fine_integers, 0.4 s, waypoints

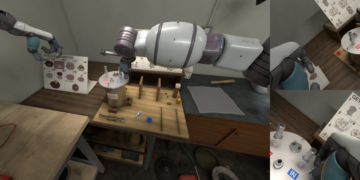R 738 164 248, 1 1 -100, 99 14 1, 0, tips 24 43 133, 28 71 135, 9 55 79. L 633 515 369, 0 1 -100, -98 20 0, 16, tips 24 -33 133, 26 -83 135, 8 -55 93. Base. Head 11 40. Camera 227 16 578, 76 14 -64, 19 -98 0
73775,16390,24779,20538,23761,140,0,2448,4284,13275,2751,7079,13523,864,5509,7867,63299,51468,36940,-19813,24308,64,1558,2399,-3300,13292,2553,-8345,13505,844,-5451,9308,0,0,0,1889,6938

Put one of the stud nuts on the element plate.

73666,16310,23873,20553,23758,151,0,2533,4892,13056,2848,6486,13281,865,5511,7857,63291,51441,36960,-19811,24306,66,1536,2439,-3373,13230,2570,-8342,13489,831,-5449,9334,-3,-1,0,1880,6937
